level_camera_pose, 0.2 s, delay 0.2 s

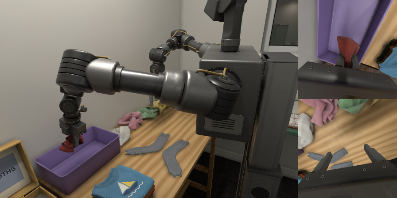R 40 470 1133, 0 100 0, 74 0 67, 100. L -353 492 734, -15 98 10, 85 18 -48, 14. Base. Camera 662, -2 37 93, 100 4 0
R510618533500600500574500567100 L412623433485598510585518452014 B500500500

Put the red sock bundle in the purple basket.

L397629433479597514582525449013
